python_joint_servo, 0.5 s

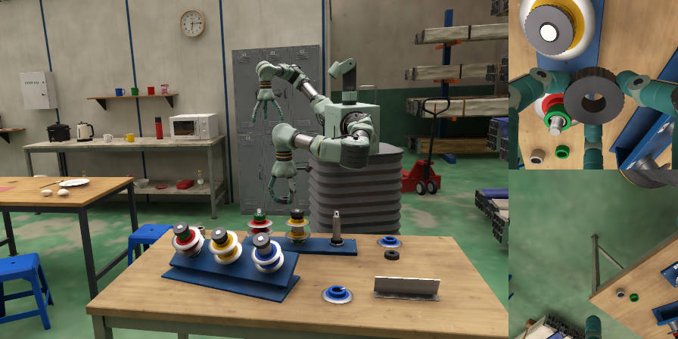R joints -28 133 56 112 -85 111 107, 373 -256 463, 0 0 -100, 0 100 0, 142, tips 0 -82 147, 71 41 147, -71 41 147. L joints 71 71 -66 123 -134 122 118, 382 360 214, 0 1 -100, -33 94 0, 44, tips 0 30 145, 25 -15 145, -26 -15 145. Torso joints 441. Base. Camera 596 1781 647, -7 -97 -21, -100 8 -5
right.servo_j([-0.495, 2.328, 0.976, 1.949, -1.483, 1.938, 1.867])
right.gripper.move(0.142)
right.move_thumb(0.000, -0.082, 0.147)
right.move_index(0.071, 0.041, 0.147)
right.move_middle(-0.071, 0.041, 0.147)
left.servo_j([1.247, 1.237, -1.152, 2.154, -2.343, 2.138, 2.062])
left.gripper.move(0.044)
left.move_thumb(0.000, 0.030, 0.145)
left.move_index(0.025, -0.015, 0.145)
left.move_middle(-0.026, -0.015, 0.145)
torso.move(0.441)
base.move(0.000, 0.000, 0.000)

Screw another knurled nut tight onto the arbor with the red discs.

right.servo_j([-0.494, 2.325, 0.978, 1.956, -1.482, 1.936, 1.873])
left.servo_j([1.329, 0.886, -1.151, 1.883, -2.510, 2.318, 2.490])
left.gripper.move(0.029)
left.move_thumb(0.000, 0.006, 0.135)
left.move_index(-0.005, 0.003, 0.128)
left.move_middle(0.003, 0.003, 0.127)
